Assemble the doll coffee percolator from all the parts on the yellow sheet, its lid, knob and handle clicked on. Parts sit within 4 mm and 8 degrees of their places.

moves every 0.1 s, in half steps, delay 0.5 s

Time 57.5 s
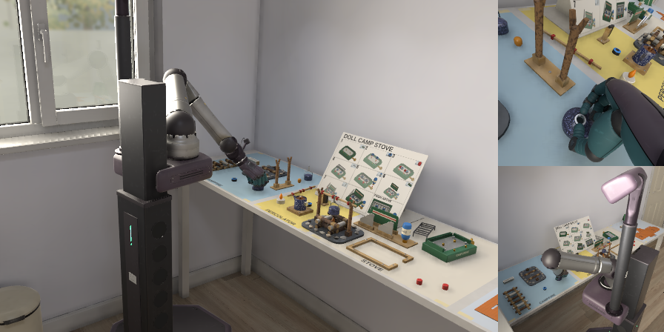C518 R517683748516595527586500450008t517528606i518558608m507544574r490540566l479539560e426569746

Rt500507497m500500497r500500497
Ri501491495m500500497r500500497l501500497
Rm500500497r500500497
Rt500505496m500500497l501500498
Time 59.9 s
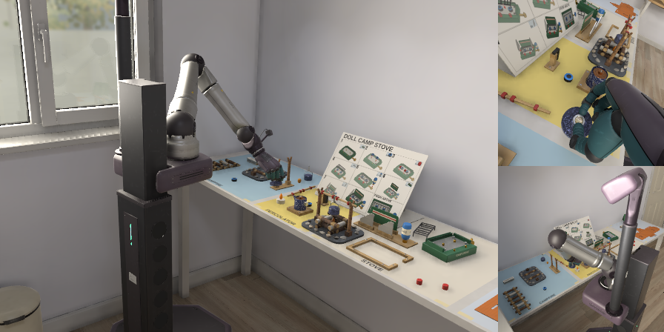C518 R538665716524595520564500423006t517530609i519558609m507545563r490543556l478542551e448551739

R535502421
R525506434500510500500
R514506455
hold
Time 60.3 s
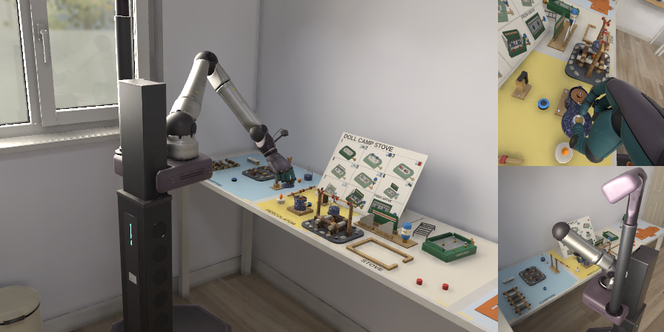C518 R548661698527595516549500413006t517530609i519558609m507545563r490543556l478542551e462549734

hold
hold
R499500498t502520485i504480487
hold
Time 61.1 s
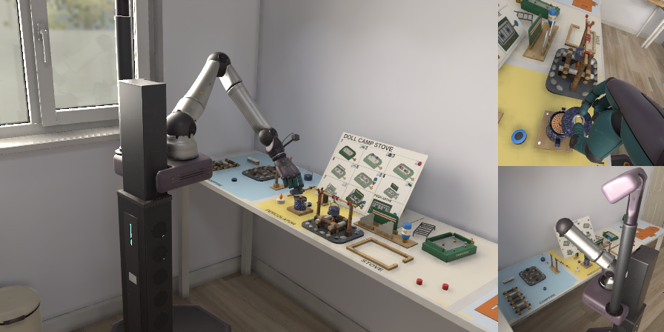C518 R553662686528595513542500409006t517530609i519558609m507545563r490543556l478542551e471549731

R525514507516500507500
R514512503
R504514500
R502514499t501518487i505478484
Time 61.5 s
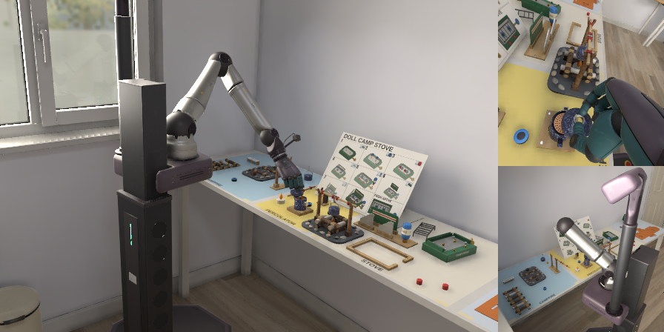C518 R555663687526595517541505409006t518531608i518559610m507545563r490543556l478542551e476548728

R500516500
R500514500
R499514498
R499512498
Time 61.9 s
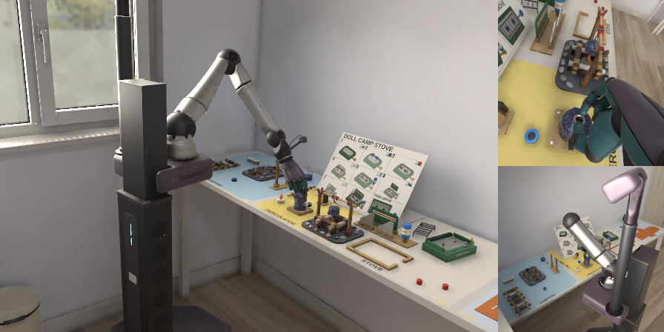C518 R558666688524594523541512410006t518532608i518559611m507545563r490543556l478542551e482546722

R499510498
hold
hold
hold
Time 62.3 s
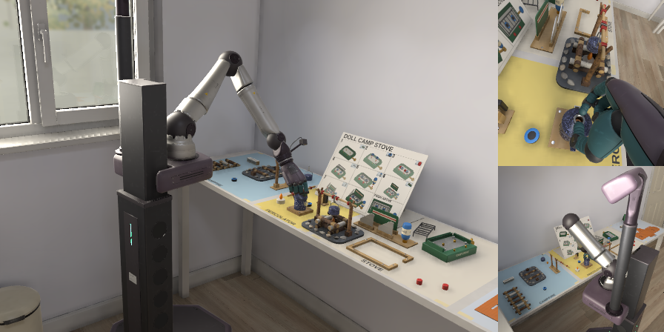C518 R559668688524594524541512410006t517532608i518559611m507545563r490543556l478542551e483548723

hold
R498508496t502521484i505477485
R498514496t502523483i505476484
R498518496i505477484
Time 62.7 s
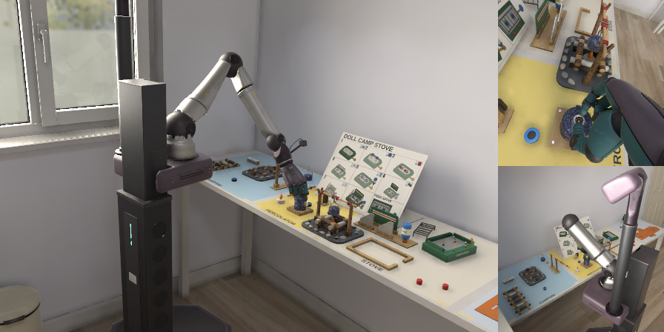C518 R559669688524594524541512410006t517531609i519558609m507545563r490543556l478542551e483549723

R498522496
R498526496
R498530496
R498530496499500503500
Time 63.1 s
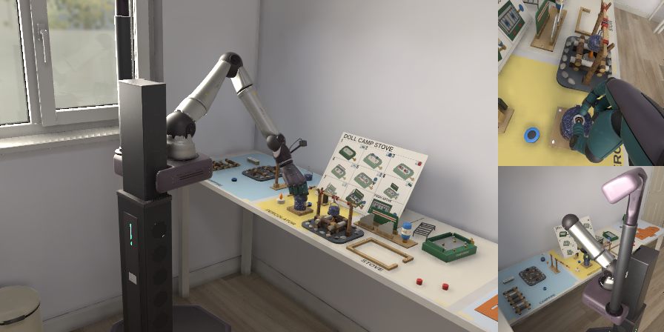C518 R559669688524594524541512410006t517531609i518558609m507545563r490543556l478542551e484549723

R498530496
hold
hold
R498514496t501513493i502486493
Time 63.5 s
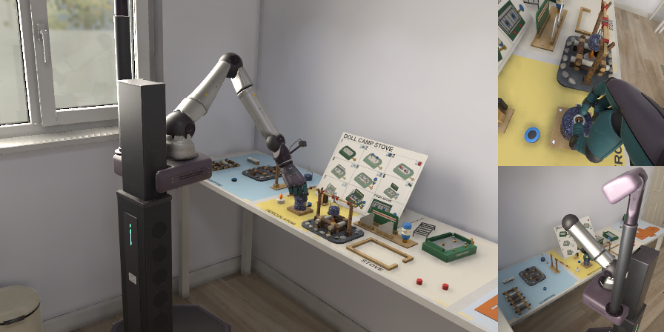C518 R559670688525594524542512410006t518531608i518559608m507545563r490543556l478542551e484549724

R498500496t500500501i500499500
R501496497t499498500i498502500
R502492499t499495501i495504500
R500480506t499491500i497510500m500499503r500499502l500499501e491484495
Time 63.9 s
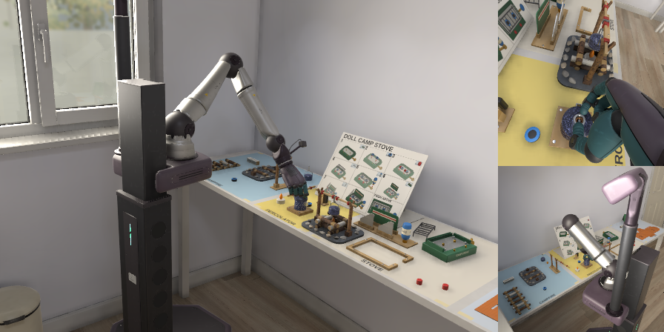C518 R559670688524594525542513410006t518531608i519559608m507545563r490543556l478542551e485549723

R500466517t499494499m500499507r500497503l501497503
R502452542496494502500t499499498m500498507r500498506l501498505
R504448568493488503500m500499507r500499504
R506444595488480507500m499500505
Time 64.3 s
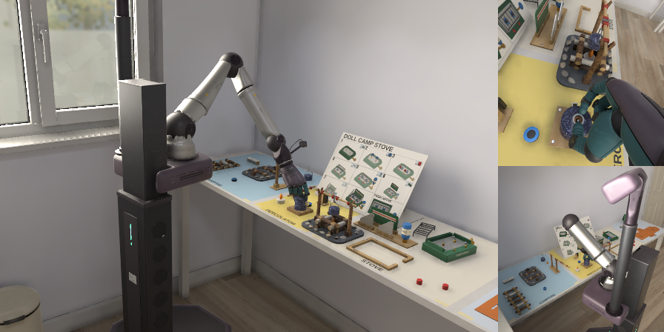C518 R559670688523594524541513410009t518529608i519560608m507545563r490543556l478542551e484549723

R508444611482474509500r500501504l500501503
R508444622480470510500
R509446628481470512500m500500501l500500503
R510446630481470512500r500500502
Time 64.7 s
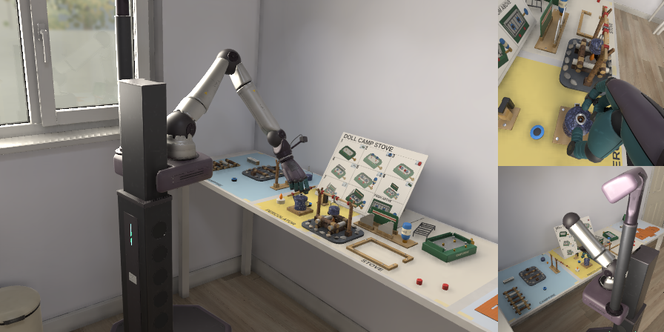C518 R559663694522595523544511411017t517524607i517569608m507543570r490540561l479539555e479544722

R510446630481470512500r500499501
R510446630480468510500
R510448630480468510500
R510450630480468510500e512520513
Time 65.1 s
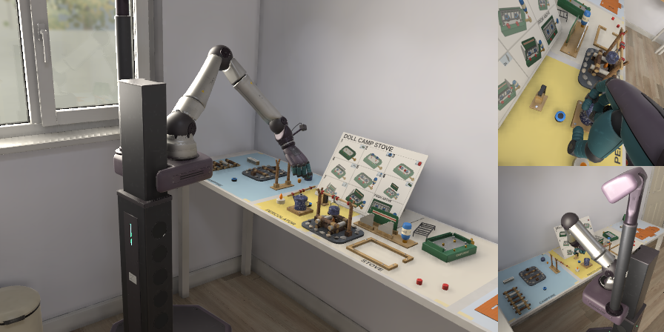C518 R561655713513598516556506418016t517525606i517569608m506544574r490541565l478540558e472542725

R508456631481468512500e519530516
R510476632481468512500e528546525
R510502630481470512500
R508542615481470512500
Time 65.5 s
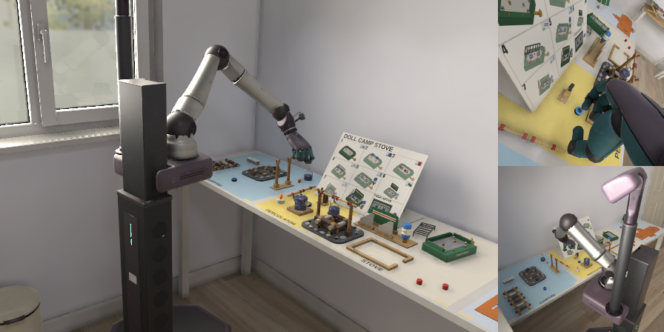C518 R562646734505600506570501428016t517525606i517569608m506543574r490540566l478539559e470543726

R507576597481470512500
R503604572483470511500
R503616550484470509500
R503614533486474508500
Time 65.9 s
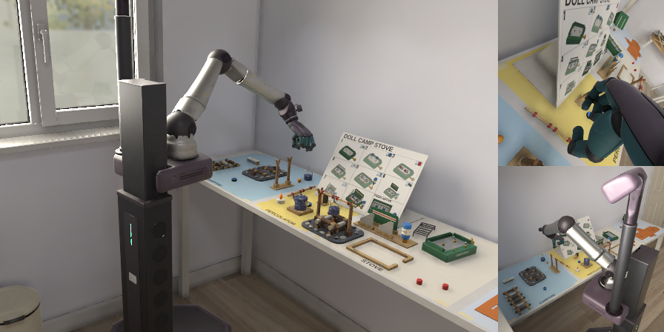C518 R564641755498600495581499442016t517525606i517569608m506543574r490540566l478539559e474549730

R501604523488478507500
R501590519
R501572513
R500546506
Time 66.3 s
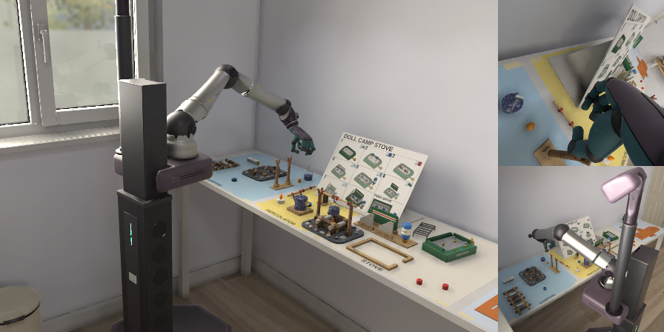C518 R565656769493598484590499456016t517525606i517569608m506543574r490540566l478539559e480566737

hold
R500508500
hold
hold
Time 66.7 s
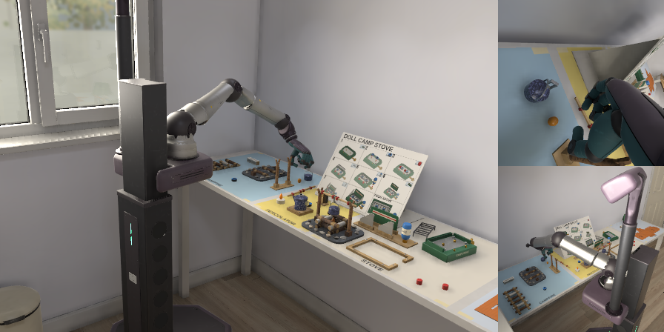C518 R566671772491597477594500465016t517525606i517569608m506543574r490540566l478539559e483579740

hold
R498514496t500501500i500499499
R498530496
R498542496
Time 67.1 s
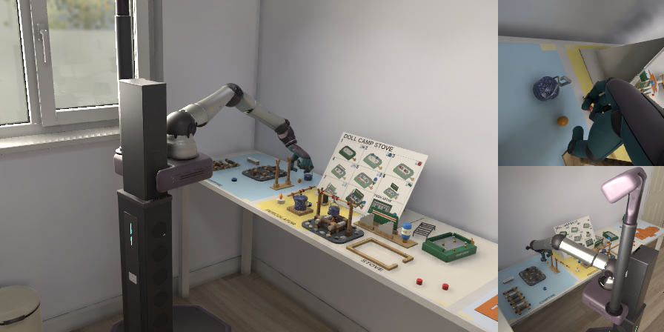C518 R566674773491597477594500465016t517525606i517569608m506543574r490540566l478539559e484581740

R498542496
R498536496
R498530496
R501520497
hold
